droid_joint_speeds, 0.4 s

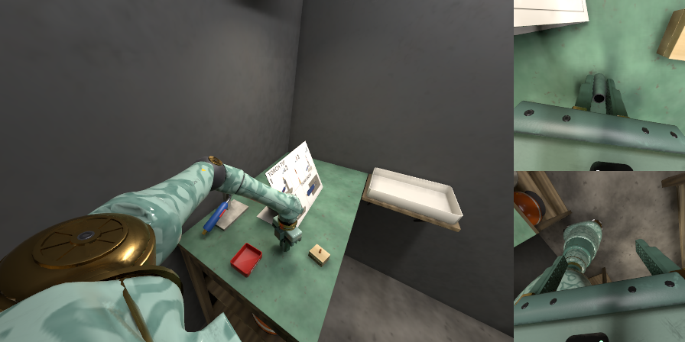R joints 144 63 -121 131 150 -107 96, 314 -266 1237, 0 0 -100, 0 -100 0, 110. L joints 78 46 -111 79 103 -66 46, 475 325 885, 1 -1 -100, -15 -99 1, 20. Torso joints 443. Base. Head 48 31. Camera 95 67 1503, 57 63 -52, 74 -67 0

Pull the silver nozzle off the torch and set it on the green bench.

[0.00, 0.00, 0.00, 0.00, 0.00, 0.00, 0.00, 0.00, 0.01, 0.00, 0.00, 0.01, 0.01, -0.02, 0.01, 0.62, 0.000, 0.000, 0.000, 0.000, 0.00, 0.00]
